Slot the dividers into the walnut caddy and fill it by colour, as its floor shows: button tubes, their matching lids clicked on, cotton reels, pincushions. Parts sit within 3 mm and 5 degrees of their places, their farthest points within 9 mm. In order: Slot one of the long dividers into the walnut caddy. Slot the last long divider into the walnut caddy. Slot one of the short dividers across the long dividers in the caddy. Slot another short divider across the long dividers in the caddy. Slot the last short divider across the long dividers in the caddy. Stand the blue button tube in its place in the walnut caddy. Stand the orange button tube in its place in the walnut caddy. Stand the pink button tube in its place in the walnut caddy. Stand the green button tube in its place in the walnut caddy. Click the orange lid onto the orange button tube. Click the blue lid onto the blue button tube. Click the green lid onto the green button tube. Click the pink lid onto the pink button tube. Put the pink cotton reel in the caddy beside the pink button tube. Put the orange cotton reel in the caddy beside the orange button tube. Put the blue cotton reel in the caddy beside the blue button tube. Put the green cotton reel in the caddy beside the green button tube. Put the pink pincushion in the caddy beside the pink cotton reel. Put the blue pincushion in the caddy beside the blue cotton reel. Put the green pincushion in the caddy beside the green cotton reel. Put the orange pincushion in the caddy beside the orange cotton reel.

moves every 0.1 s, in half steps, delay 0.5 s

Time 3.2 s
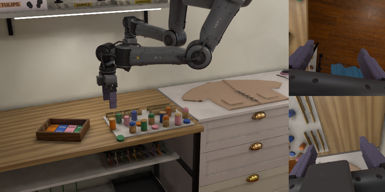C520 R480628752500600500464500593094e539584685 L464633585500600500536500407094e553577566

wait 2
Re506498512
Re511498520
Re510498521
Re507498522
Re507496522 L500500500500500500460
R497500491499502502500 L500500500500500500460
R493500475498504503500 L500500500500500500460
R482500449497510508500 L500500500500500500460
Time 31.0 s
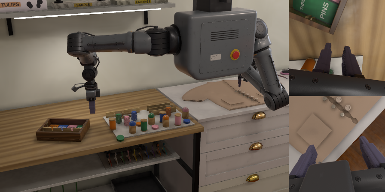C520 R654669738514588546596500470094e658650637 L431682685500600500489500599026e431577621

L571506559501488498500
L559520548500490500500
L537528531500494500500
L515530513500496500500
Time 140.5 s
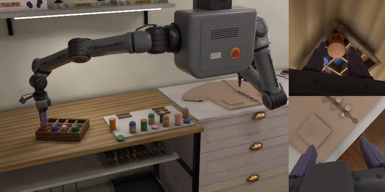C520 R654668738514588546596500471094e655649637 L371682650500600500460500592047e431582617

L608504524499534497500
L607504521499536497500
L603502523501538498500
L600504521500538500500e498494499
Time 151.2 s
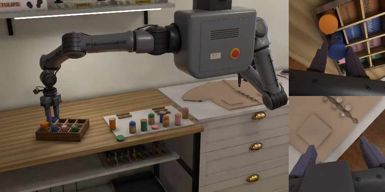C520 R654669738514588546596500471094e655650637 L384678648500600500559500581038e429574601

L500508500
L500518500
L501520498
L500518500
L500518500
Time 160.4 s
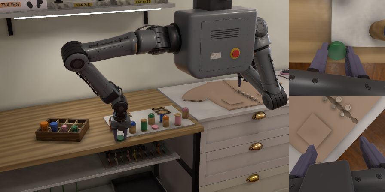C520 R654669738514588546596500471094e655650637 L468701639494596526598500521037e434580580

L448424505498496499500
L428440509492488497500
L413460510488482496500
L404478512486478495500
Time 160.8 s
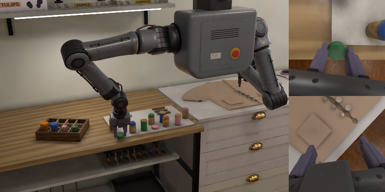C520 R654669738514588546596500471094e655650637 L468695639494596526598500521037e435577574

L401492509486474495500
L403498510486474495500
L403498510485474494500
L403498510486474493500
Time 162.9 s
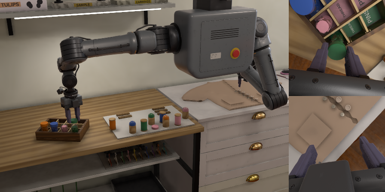C520 R654669738514588546596500471094e655650637 L410680646500600500578500562037e432576585

L506516499
L508520498
L511524498501500498500
L511524498
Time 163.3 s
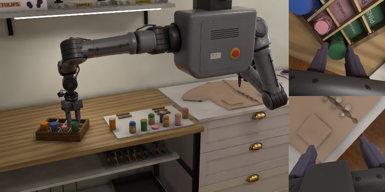C520 R654669738514588546596500471094e655650637 L410683645500600500578500562037e432576586

hold
hold
hold
hold
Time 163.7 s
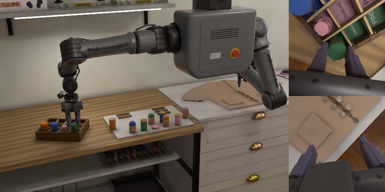C520 R653669738514588546596500471094e655649637 L410685645499600500578501562037e432577587

L510516500
L507508500
L504500501
L502494501
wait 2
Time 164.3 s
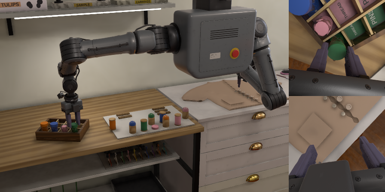C520 R653669738514588546596500471094e655650637 L410685645500600500578500563037e432577586

L497500501
L499504502500500500510
hold
hold
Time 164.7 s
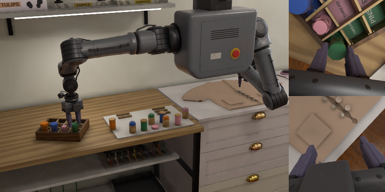C520 R654669738514588546596500471094e656650637 L411684645500600500578500562037e432577586

hold
hold
hold
hold
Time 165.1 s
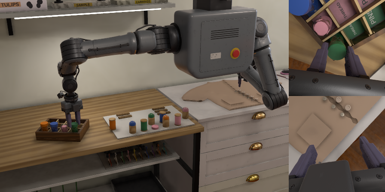C520 R654668738514588546596500471094e655650637 L410685646500600500578500562037e432577586

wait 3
L500488500
L503472499500500500504
L509452501
L521442505500502500500
L550458513500510500500
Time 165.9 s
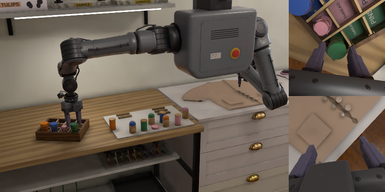C520 R654669738514588546596500471094e655650637 L410685646500600500578500562047e432577586

L580482519500516500500
L598498524500522500500
L602506525498526499500
L603508523498530499500
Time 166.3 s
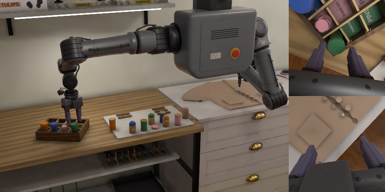C520 R654669738514588546596500471094e655650637 L411678646500600500578500562047e432575584

L605506524500532500500
L605506524501534498500e489508544
L604506526501534498500
L601504526500536500500
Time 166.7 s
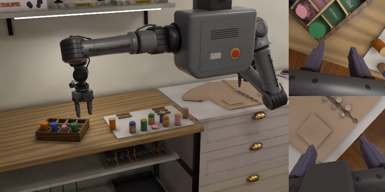C520 R654669738514588546596500470094e655650637 L427673649499600500585500553051e433574582

L603506523498536499500
L605506524498536499500
L605506524500536500500
L604506526501534498500e511514610
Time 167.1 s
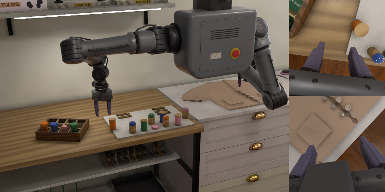C520 R654669738514588546596500470094e656650637 L450674654500600500595500531051e431576589

L605506524501532498500e520498626
L602504525500530500500e532494637
L601506523500528500500e548490641
L592510522500524500500e554498622
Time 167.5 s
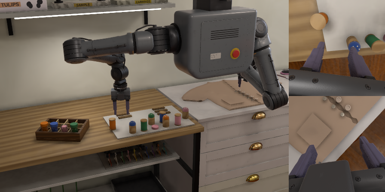C520 R654669738514588546596500470094e656650637 L473675659500600500600500504051e430581606

L575514518498518499500e551510591
L545520509498512499500
L519524504500508500500
L504516501
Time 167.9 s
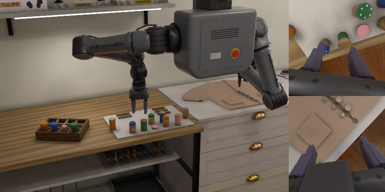C520 R654669738514588546596500470094e655649637 L496677664500600500598500479051e435582634

hold
hold
L500500500
hold
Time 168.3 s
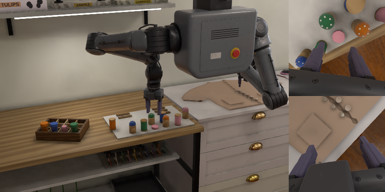C520 R654668738515588546596499471094e655649637 L512680667500600500594500465051e446583654

hold
hold
L500510500
L500524500
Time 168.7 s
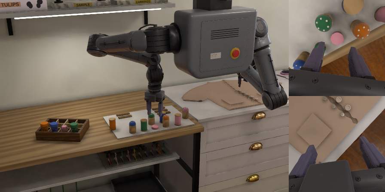C520 R654669738514588546596500471094e655649637 L513682668500600500593500463051e446585655

L501544498
L501558498
L500560500
L500552500
L500538500
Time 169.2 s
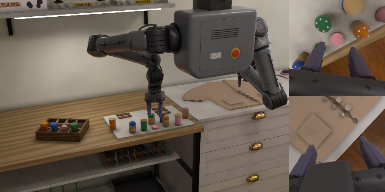C520 R654669738514588546596500471094e655649637 L513683668500600500593500464051e446586655

L500526500
L500512500
hold
L500500500
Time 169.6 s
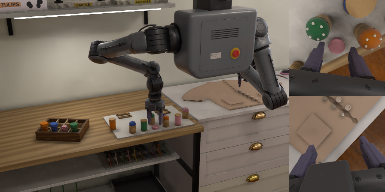C520 R654669738514588546596500471094e655649637 L513696667500600500593500464051e448593654

L499500502500500500460
L500500500500500500460
L500500500500500500460
hold
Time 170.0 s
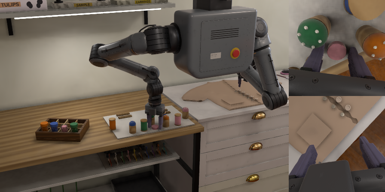C520 R654669738514588546596500471094e655649637 L513700667500600500593500463051e449597653

L500500500500500500461
hold
hold
hold
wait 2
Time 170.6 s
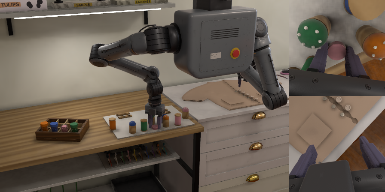C520 R654669738514588546596500471094e655649637 L513700667500600500593500463038e449597653

L500486500
L500468500
L499442502
L493424500e483448503
L472424495500496500500
L448436488500490500500
L422460483498482499500
L404484480498476499500
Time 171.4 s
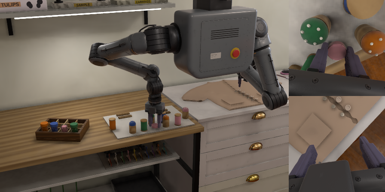C520 R654669738514588546596500471094e655649637 L513697667500600500593500463038e448595653

L397494480500472500500
L397496480499468502500
L397496480499466502500
L397496480500464500500e489480400
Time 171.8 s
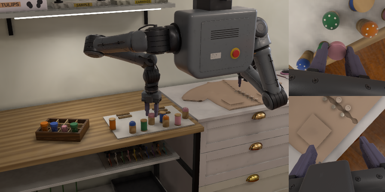C520 R654668738514588546596500471094e655650637 L507681667500600501594500467038e442584648

L400496479500464500500
L403496482502464501500
L407496484501464503500
L408496482499464502500
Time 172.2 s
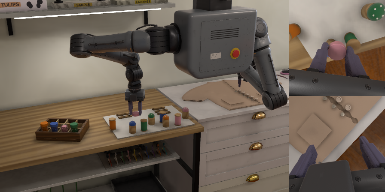C520 R654669738514588546596500471094e655650637 L485679662500600500599500488038e431579623

L406496481500464500500
L405496483500464500500
L403496482500464500500
L403494482500464500500
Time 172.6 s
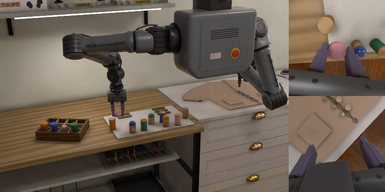C520 R654669738514588546596500471094e655650637 L463678658500600500599500515038e429575602

L402494480499464502500
L397496480499466502500
L396496481502468501500
L399496481502470501500
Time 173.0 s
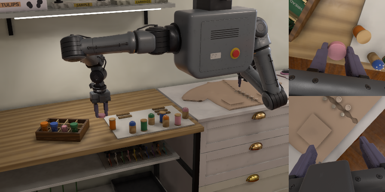C520 R654669738514588546596500471094e655650637 L442677655500600500591500542038e431575590

L410498482499476502500
L427504486499480502500
L454514493499486502500
L479520495e494498515
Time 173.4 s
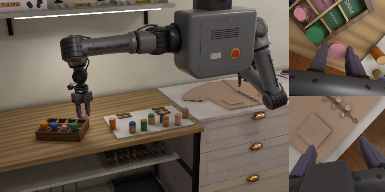C520 R654669738514588546596500471094e655650637 L419676651501600500576500565038e431574587

L496516499500498500500
L499504502
hold
hold
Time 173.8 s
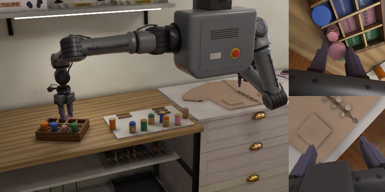C520 R654669738514588546596500471094e655650637 L400675647500600500562500579038e431575589

hold
L501510498
L501518498
L502520501
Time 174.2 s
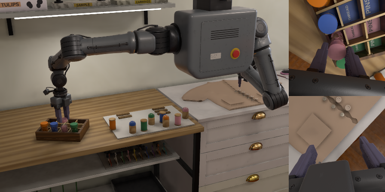C520 R654669738514588546596500471094e656650637 L397678647500600500559500580038e430574592

L502520501
L500518500
L500516500
L501516498
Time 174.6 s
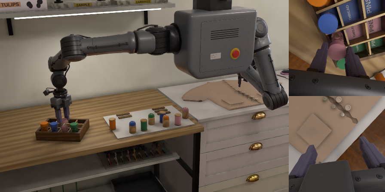C520 R654669738514588546596500471094e656650637 L397680647500600500559500580038e430575592

L504516498
L506520499
L507526497
L509528497
